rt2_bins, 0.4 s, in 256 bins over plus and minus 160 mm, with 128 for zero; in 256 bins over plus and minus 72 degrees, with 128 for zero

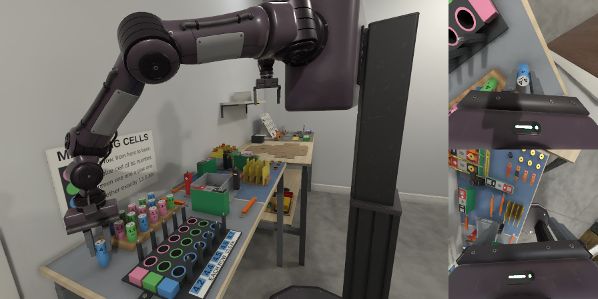R 381 -319 404, 0 0 -100, -82 -57 0, 110. L 462 541 52, 0 0 -100, 42 91 0, 25. Base. Camera -94 710 407, 59 -78 -22, -80 -59 -5

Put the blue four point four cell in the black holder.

0 128 128 128 128 128 128 0 125 127 175 128 128 129 255 128 128 128
